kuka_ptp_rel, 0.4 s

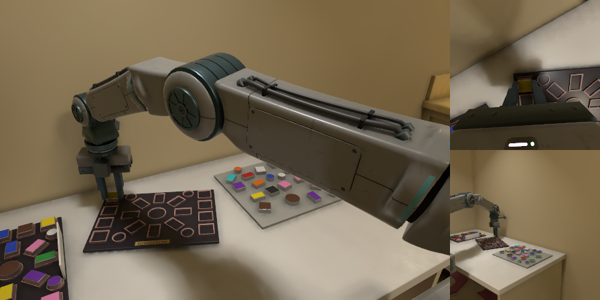R joints -24 76 -6 36 4 66 43, 734 275 30, 5 -1 -100, -37 -93 -1, 27. Torso joints 538. Base. Camera 31 319 469, 80 -40 -45, -45 -89 -1

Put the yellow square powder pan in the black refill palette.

PTP_REL {A1 0.02, A2 0.64, A3 0.01, A4 -0.58, A5 0.01, A6 -0.05, A7 0.03}
GRIP(21.9)
